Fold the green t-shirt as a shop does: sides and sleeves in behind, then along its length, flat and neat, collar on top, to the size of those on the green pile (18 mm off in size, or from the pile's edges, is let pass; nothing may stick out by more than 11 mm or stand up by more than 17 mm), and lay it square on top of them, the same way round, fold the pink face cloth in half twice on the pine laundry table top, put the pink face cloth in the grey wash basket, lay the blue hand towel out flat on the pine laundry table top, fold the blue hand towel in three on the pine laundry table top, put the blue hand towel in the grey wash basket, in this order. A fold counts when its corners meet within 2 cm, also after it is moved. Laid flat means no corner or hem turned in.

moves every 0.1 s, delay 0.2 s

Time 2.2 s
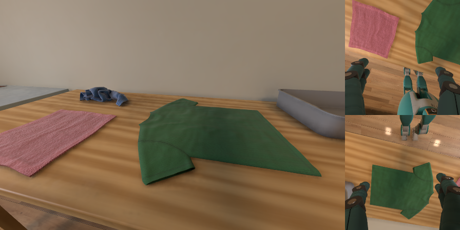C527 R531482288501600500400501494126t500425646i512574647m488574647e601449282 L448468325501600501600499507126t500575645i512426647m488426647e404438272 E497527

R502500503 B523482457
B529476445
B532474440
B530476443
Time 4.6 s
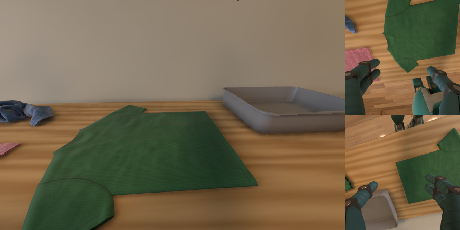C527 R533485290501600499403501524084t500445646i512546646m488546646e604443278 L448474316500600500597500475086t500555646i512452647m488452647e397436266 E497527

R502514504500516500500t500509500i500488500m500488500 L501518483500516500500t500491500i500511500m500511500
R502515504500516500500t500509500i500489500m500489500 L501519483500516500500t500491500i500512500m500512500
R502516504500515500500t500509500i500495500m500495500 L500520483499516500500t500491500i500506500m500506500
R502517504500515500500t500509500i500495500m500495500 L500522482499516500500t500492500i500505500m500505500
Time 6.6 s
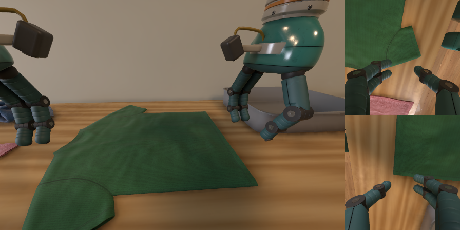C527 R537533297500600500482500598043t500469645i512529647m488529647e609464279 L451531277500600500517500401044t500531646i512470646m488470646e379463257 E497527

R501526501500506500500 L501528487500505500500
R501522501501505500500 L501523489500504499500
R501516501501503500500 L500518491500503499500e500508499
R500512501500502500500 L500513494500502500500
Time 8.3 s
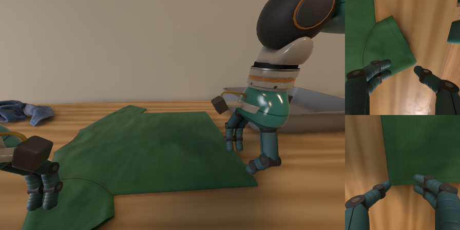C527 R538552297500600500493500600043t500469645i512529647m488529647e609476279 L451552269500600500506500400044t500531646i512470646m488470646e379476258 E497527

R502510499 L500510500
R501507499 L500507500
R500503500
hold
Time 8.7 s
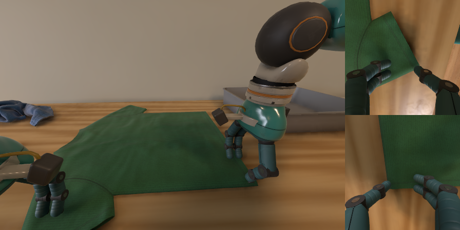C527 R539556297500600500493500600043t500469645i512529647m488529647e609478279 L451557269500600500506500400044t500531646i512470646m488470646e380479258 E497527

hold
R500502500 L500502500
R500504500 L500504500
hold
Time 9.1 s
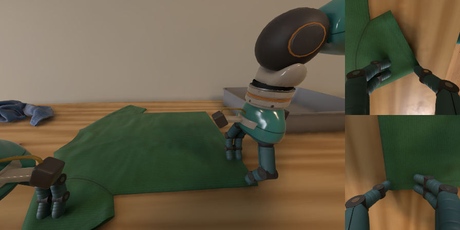C527 R539557297500600500493500600043t500469645i512529647m488529647e609478279 L451557269500600500506500400044t500531646i512470646m488470646e380479258 E497527

hold
hold
R500501500 L500501500
R500502500 L500502500
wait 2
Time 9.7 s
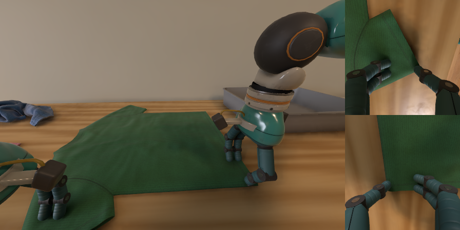C527 R539558297500600500493500600043t500469645i512529647m488529647e609479279 L451558269500600500506500400044t500531646i512470646m488470646e380480258 E497527

hold
R500501500 Lm500499501
R500502500 Li500499501
hold
hold
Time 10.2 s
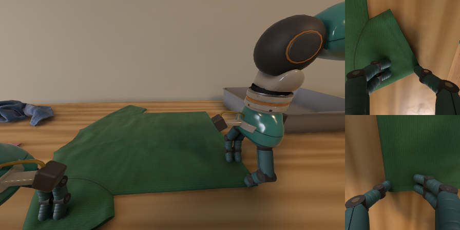C527 R539559297500600500493500600043t500469645i512529647m488529647e608479279 L451558269500600500506500400044t500531646i512470647m488470647e380480258 E497527

R500501500m500501500
R500502500i500501500
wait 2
Rt500504500i500496500m500496500 Lt500495500i500504500m500504500
Li500505500m500505500
Rt500505500i500495500m500495500 Lt500494500i500505500m500505500
Rt500504500i500495500m500495500 Lt500494500i500505500m500505500
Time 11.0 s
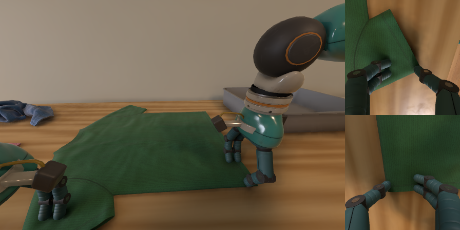C527 R539559297500600500493500600041t500470645i512529646m488529646e608479279 L451558269500600501506501400041t500529646i512471647m488471647e380480258 E497527

Rt500504500i500495500 Lt500494500i500505500m500505500
Rt500504500i500495500m500496500 Lt500494500i500505500m500505500
Rt500504500i500496500m500496500 Lt500494500i500505500m500505500
Rt500504500i500496500m500496500 Lt500494500i500505500m500505500
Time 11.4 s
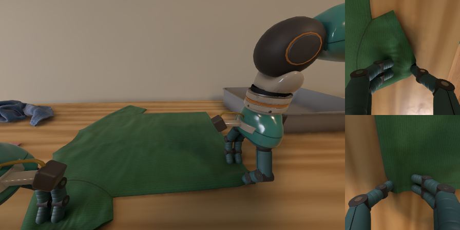C527 R539559297500600500493500600031t500475645i512524646m488524646e608479279 L451558270500600501506501400029t500522646i512476647m488476647e380480258 E497527

Rt500504500i500496500m500496500 Lt500494500i500505500m500505500
Rt500504500i500496500m500496500 Lt500494500i500505500m500505500
Rt500504500i500496500 Lt500494500i500505500m500505500
Rt500504500i500496500m500496500 Lt500494500i500505500m500505500
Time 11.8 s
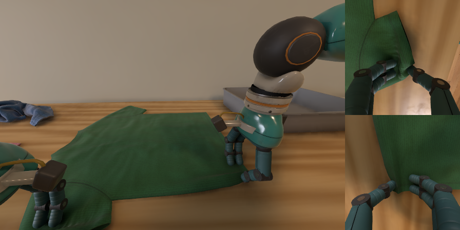C527 R539559297500600500493500600023t500480645i512520646m488520646e608479279 L451558270500600500506500400017t500516646i512481647m488481647e380480258 E497527

Rt500504500i500496500 Lt500494500i500505500m500505500
Rt500504500i500496500m500496500 Lt500494500i500505500m500505500
Rt500504500i500496500 Lt500494500i500505500m500505500
Rt500505500i500496500m500496500 Lt500494500i500505500m500505500
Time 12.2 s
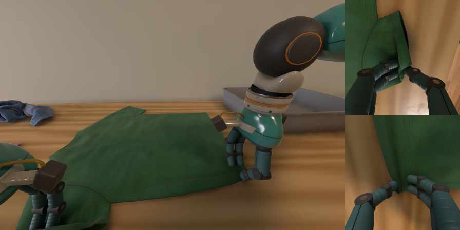C527 R539559297500600500493500600015t500484645i512516646m488517646e608479279 L451558270500600500506500400005t500509646i512486647m488486647e380480258 E497527

Rt500505500i500496500 Lt500495500i500505500m500505500
Rt500505500i500495500m500496500 Li500506500m500506500
Rt500505500i500495500m500496500 Lt500498499i500506499m500506499
Rt500505500i500495500m500496500 L500502500i500507499m500507499
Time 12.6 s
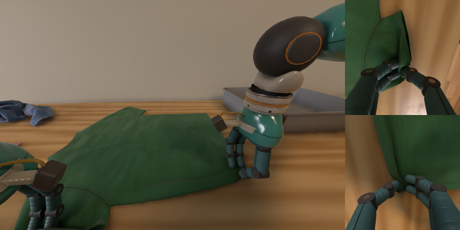C527 R539559297500600500493500600007t500489646i512512647m488514646e608479279 L451558270500600500506500400000t500505647i512490648m488490647e380480258 E497527

Rt500506500i500495500m500496500 Li500503499m500508499
Rt500506499i500494499m500495500 Lt500496498i500503499m500503499
Rt500505499i500494499m500495500 Lt500485493i500511495m500510495
Rt500502499i500498499m500495500 Lt500475486i500519491m500518491
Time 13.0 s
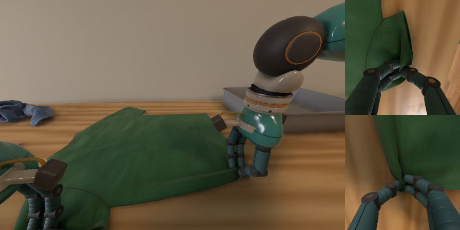C527 R539559297500600500493500600001t500492647i512510647m488511647e608479279 L451558270500600500506500400000t500506647i512492648m488492648e380480258 E497527

Rm500494500 Lt500469480i500524487m500524487
Rm500493499
Rt500507497i500495498m500495498
Rt500518491i500487495m500488494
Rt500527484i500479490m500481489
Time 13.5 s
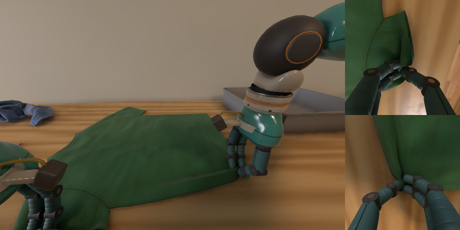C527 R539559297500600500493500600000t500491647i512509647m488507647e608479279 L451558270500600500506500400000t500504646i512493647m488492647e380480258 E497527

Rt500530481i500478488m500478488
hold
hold
Rt500528482
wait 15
R501498500 L500499499
R501495500 L500496499
R500493501 L500493500
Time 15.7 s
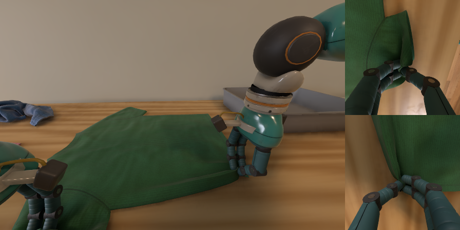C527 R539559297500600500493500600000t500494646i512506646m488507646e608479279 L451558270500600500506500400000t500504646i512493647m488492647e380480258 E497527

R500492500 L500492500
R500492500i500480490 L499492500
R500493500 L499493500
L500496500
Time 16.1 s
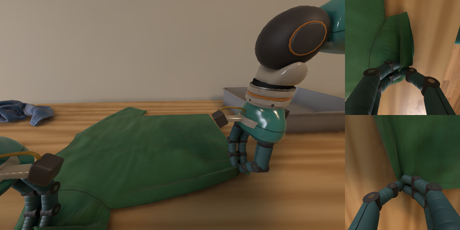C527 R539556297500600500493500600000t500494646i512506646m488507646e609477279 L451555269500600500506500400000t500504646i512493647m488492647e380478257 E497527

hold
hold
R500500500
B499500500
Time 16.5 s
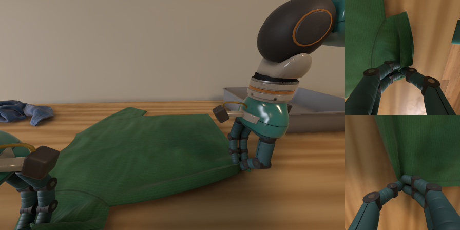C527 R539554297500600500493500600000t500494646i512506646m488507646e609477279 L451553269500600500506500400000t500504646i512493647m488492647e380477258 E497527

B490500500
B475500500
B461500501
B454500501
B456500501
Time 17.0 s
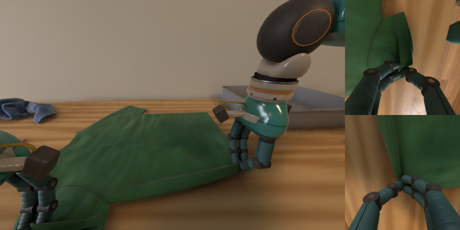C527 R539554297500600500493500600000t500494646i512506646m488507646e609477281 L451553269500600500506500400000t500504646i512493647m488492647e379477260 E497527

B467500500
B484500500
hold
hold
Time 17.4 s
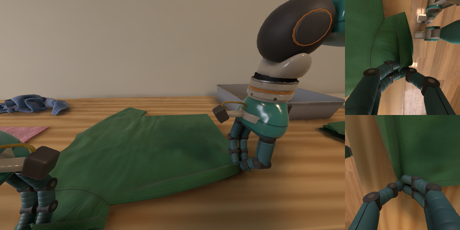C526 R539554297500600501493500600000t500494646i512506646m488507646e609477280 L451553270500600501506501400000t500504646i512493647m488492647e380477258 E497527

hold
hold
hold
hold
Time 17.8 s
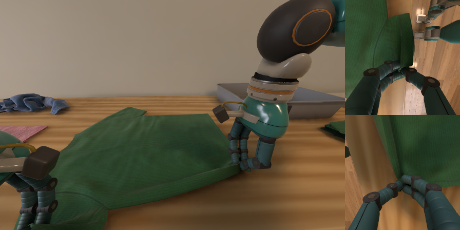C527 R539554297500600500493500600000t500494646i512506646m488507646e609477279 L451553269500600500506500400000t500504646i512493647m488492647e380477258 E497527

hold
R500499500 L500497501
R500498500 L500493501499500500500
R500498501499500500500 L500490503
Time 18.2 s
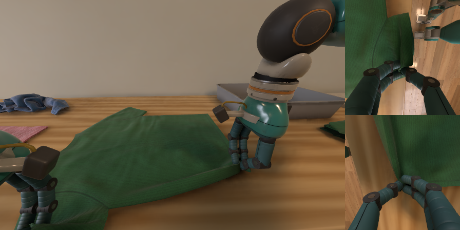C527 R539554297500600500493500600000t500494646i512506646m488507646e609477279 L451552270500600500506500400000t500504646i512493647m488492647e380477258 E497527

R500498501498500500500 L500488504499500500500
R500498502498500500500 L500485507498500500500
R500497503498500500500 L499483509498500500500
R499496503498500500500 L499481512498500500500
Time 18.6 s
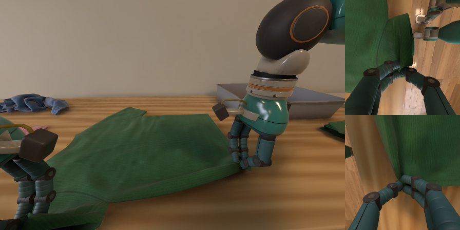C527 R539553298500600497493503600000t500494646i512506646m488507646e609476279 L451547272500600497506497400000t500504646i512493647m488492647e380473258 E497527

R499496503498500500500 L499480516497500500500
R500496504497500500500 L499480519497500500500
R500497505497500500500 L499482521497500500500
R500498505498500500500 L499485523
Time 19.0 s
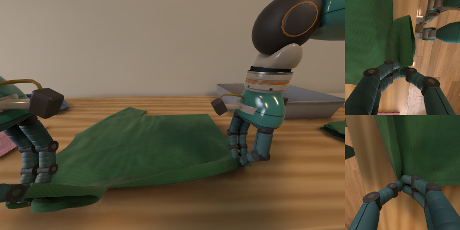C527 R538551299500600493493507600000t500494646i512506646m488507646e608476280 L450538279500600494506494400000t500504646i512493647m488492647e380468259 E497527

R500498506498500500500 L499487525498500500500
R499498506497500500500 L498489526497500500500
R499499506497500499500 L498492527
R500500506498500499500 L498495529498500500500
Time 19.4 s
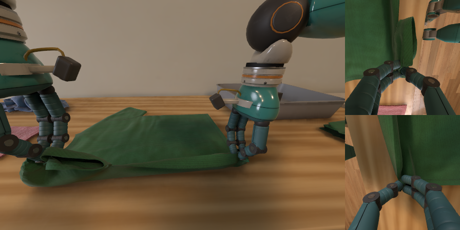C527 R538550302500599490493510599000t500494646i512506646m488507646e606475281 L450532290501599489506489401000t500504646i512493647m488492647e383466262 E497527

R500500506498500500500 L499497529498500500500e512498512
R500500507497500500500 L499500529498500500500
R500501507497500500500 L499503529498500500500
R499502507498500500500 L498507528498500500500
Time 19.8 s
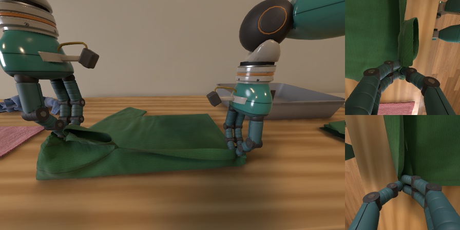C527 R538550304501599486493514599000t500494646i512506646m488507646e604476282 L449531301501599486506486401000t500504646i512493647m488492647e388466267 E497527

R499502506498500500500 L498509528498500500500
R500502506498500500500 L499512527498500500500
R500503506497500500500 L499514525498500500500
R500504505497500500500 L499517523498500500500
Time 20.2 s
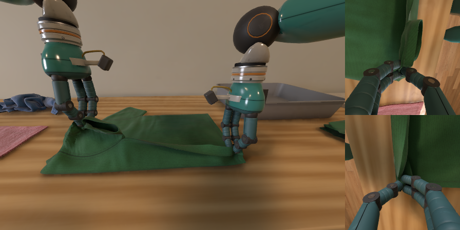C527 R538551307501598483493517598000t500494646i512506646m488507646e603477283 L448535313502598482506482402000t500504646i512493647m488492647e394469272 E497527

R500504504498500500500 L499518522498500500500
R500504504498500500500 L499520519498500500500
R500505504497500499500 L499521517498500500500
R500505503 L499521514498500500500
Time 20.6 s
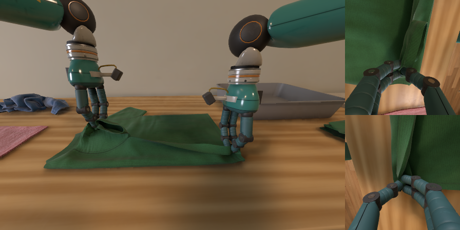C527 R538553309501598479493521597000t500494646i512506646m488507646e600478284 L448543323502598478506478403000t500504646i512493647m488492647e402475277 E497527

R500504502498500500500 L499519510
R500503502 L500516507499500500500
R500502501499500500500 L500513505
R500502501 L500510504
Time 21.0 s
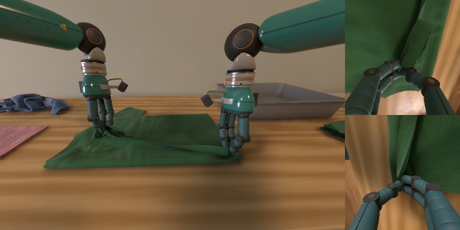C527 R538555310502597476493525597000t500494646i512506646m488507646e599480285 L447551327502597475506475403000t500504646i512493647m488492647e408480280 E497527

R500502501499500500500 L500507502500501500500
L500504501
hold
hold
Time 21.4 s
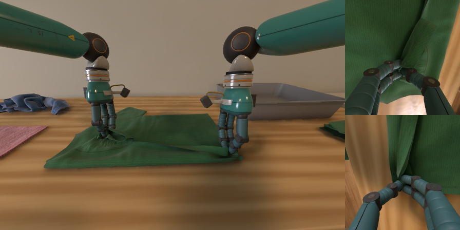C527 R538555310502597474493526596000t500494646i512506646m488507646e598480285 L447555328502597475505475403000t500504646i512493647m488492647e410482280 E497527

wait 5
L500500500499500500500
hold
hold
hold
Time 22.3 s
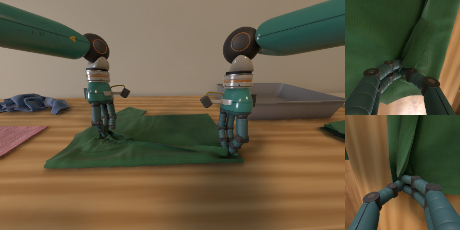C527 R538555310502597474493526596000t500494646i512506646m488507646e598480285 L447555328502597474505474404000t500504646i512493647m488492647e411482280 E497527

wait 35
Rm500479489 Lm500523487
Rt500519488i500489494m500488493 Lt500481487i500515492m500515492
Rt500494498i500510500m500509499 Lt500507497i500492498m500493498
Rt500476500i500527501m500522500 Lt500529500i500478500m500478500
Rt500468501i500527502m500530501 Lt500535500i500470500m500470500
Rt500469501i500527501m500528501 Lt500531501i500472501m500472501
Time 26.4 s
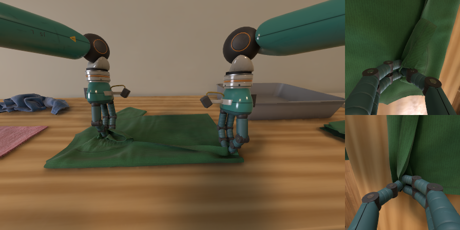C527 R538555310502597474493526596006t500489644i512513646m488512645e598480285 L447555328502597474505474404005t500510644i512488646m488488646e411482280 E497527

Rt500484500i500514500m500516500 Lt500515500i500485500m500485500
hold
Rm500501500
R500499500 L500499500
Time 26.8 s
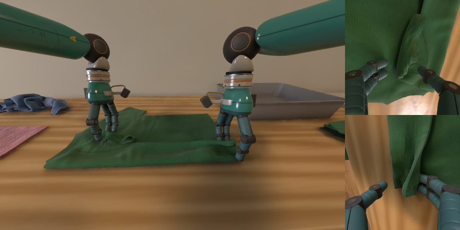C527 R538555310502597474493526596060t500461646i512537647m488538646e598480285 L447555328502597474505474404060t500539646i512462647m488462647e411482280 E497527

hold
L500499500
R500499500
L500499500
